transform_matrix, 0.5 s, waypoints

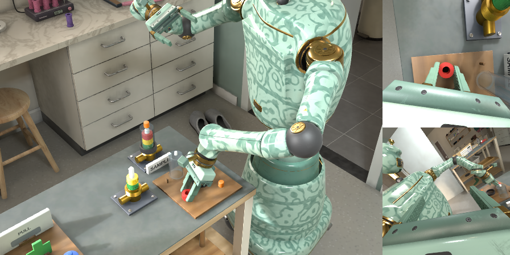R 387 -148 364, -33 94 -7, 87 28 -40, 110. L 530 247 26, 41 0 -91, 2 -100 1, 33. Camera 939 1281 1141, -30 -73 -61, -92 38 -1
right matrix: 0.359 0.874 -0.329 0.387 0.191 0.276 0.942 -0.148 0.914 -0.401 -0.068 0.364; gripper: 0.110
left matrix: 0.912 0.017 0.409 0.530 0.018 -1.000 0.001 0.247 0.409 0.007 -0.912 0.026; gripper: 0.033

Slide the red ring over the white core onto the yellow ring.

right matrix: 0.359 0.873 -0.329 0.387 0.191 0.276 0.942 -0.148 0.913 -0.401 -0.068 0.364
left matrix: 0.912 0.017 0.409 0.534 0.018 -1.000 0.001 0.246 0.409 0.006 -0.913 0.053; gripper: 0.000
